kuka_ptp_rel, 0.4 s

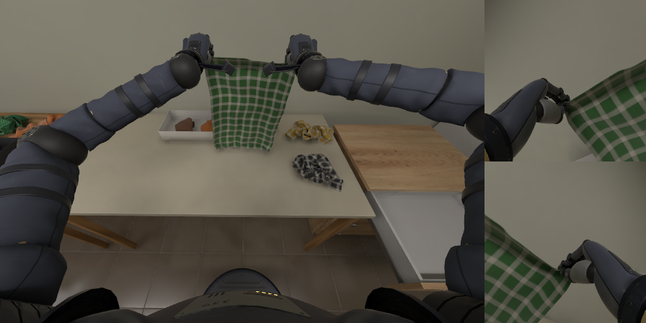R joints 105 38 -102 96 12 -58 93, 740 -159 1270, 77 -3 -64, 64 -2 77, 0, tips 13 45 124, 22 50 126, 3 51 127, -13 47 121, -28 49 109. L joints 83 31 -71 92 7 -59 70, 750 112 1269, 77 -3 -64, -64 2 -77, 0, tips 15 -54 118, 24 -57 126, 5 -55 124, -13 -51 122, -28 -52 109. Torso joints 765. Base. Head 0 50. Camera 128 0 1472, 64 0 -77, 0 -100 0

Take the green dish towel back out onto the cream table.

R: PTP_REL {A1 -1.95, A2 3.14, A3 -1.58, A4 9.06, A5 -4.47, A6 -5.85, A7 3.83}
L: PTP_REL {A1 -4.70, A2 3.63, A3 -0.13, A4 9.33, A5 -4.31, A6 -4.41, A7 3.12}
